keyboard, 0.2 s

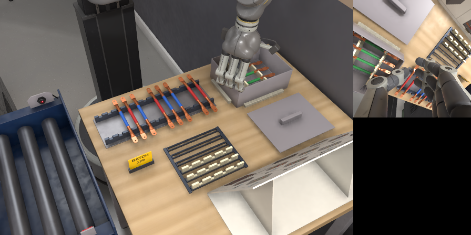R 170 739 799, -8 99 -13, -50 -15 -85, 13, tips 0 -19 175, 30 17 178, 0 17 178, -30 17 178. Base. Camera 1714, -1 75 66, 100 1 0

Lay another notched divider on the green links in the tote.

> a22 f7 s53 k1 q15
